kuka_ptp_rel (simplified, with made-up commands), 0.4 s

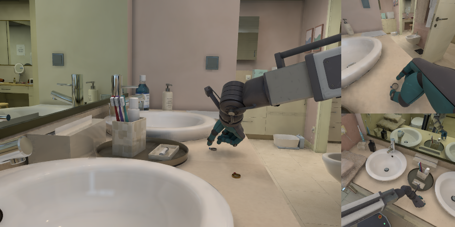R joints 71 73 73 129 54 -43, 140 -652 31, 16 -60 -79, -98 -17 -7, 14, tips 15 24 122, 15 70 123, 6 36 87, -9 31 78, -18 32 70. Torso joints 699. Camera 737 33 254, -52 -84 -15, -85 52 2

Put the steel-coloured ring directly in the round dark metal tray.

PTP_REL {A1 0.20, A2 -1.29, A3 8.5, A4 -0.71, A5 -0.96, A6 1.09}
GRIP(13.9)
